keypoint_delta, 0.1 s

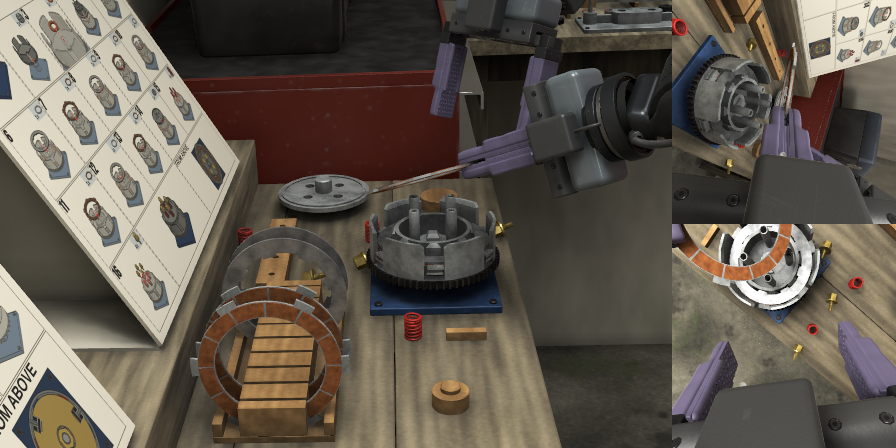R 134 317 996, -23 94 -25, -73 0 68, 94. L 112 318 862, -75 41 52, -22 -89 39, 2. Base. Camera 468, -2 40 92, 100 5 0

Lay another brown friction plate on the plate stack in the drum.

R500500500 L510526520492481498490475507
